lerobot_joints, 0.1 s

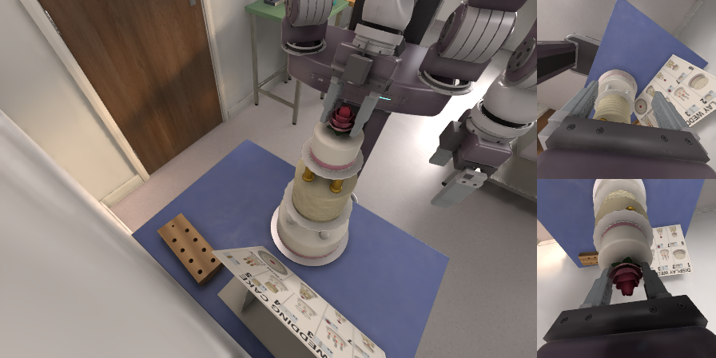R joints -42 5 16 110 -26 38 71, 380 20 461, 34 -5 -94, 18 98 1, 51. L joints 7 9 15 121 1 35 -90, 367 224 398, 1 -1 -100, 99 14 1, 94. Torso joints 830. Base. Camera 760 67 765, -53 -28 -80, -47 88 0
{"right_j1.pos": -42.1, "right_j2.pos": 5.0, "right_j3.pos": 16.4, "right_j4.pos": 110.4, "right_j5.pos": -25.7, "right_j6.pos": 38.0, "right_j7.pos": 71.5, "right_grip.pos": 55, "left_j1.pos": 6.9, "left_j2.pos": 8.7, "left_j3.pos": 14.8, "left_j4.pos": 120.9, "left_j5.pos": 0.8, "left_j6.pos": 34.7, "left_j7.pos": -89.5, "left_grip.pos": 100, "t1.pos": 829.9, "forward.pos": 0.0, "left.pos": 0.0, "turn_left.pos": 0.0}

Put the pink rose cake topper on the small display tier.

{"right_j1.pos": -41.7, "right_j2.pos": 4.9, "right_j3.pos": 16.5, "right_j4.pos": 110.6, "right_j5.pos": -25.0, "right_j6.pos": 37.5, "right_j7.pos": 70.7, "right_grip.pos": 72, "left_j1.pos": 6.9, "left_j2.pos": 8.7, "left_j3.pos": 14.8, "left_j4.pos": 120.9, "left_j5.pos": 0.8, "left_j6.pos": 34.7, "left_j7.pos": -89.5, "left_grip.pos": 99, "t1.pos": 829.8, "forward.pos": -0.1, "left.pos": 0.0, "turn_left.pos": 0.0}
